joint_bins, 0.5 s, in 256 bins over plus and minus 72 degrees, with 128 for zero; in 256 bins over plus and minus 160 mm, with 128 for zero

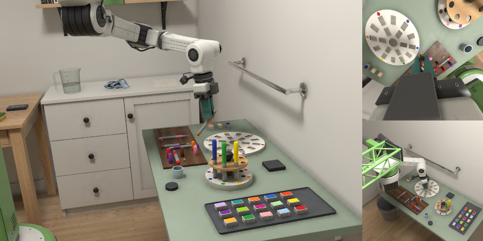R joints -65 77 103 113 -70 -76 -14, 721 20 923, 11 -8 -99, -61 -79 0, 11. Torso joints 488. Base. Camera 402 -1223 1334, 16 93 -32, 98 -19 -5

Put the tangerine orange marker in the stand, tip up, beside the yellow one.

138 115 120 135 138 155 141 0 127 128 128 128
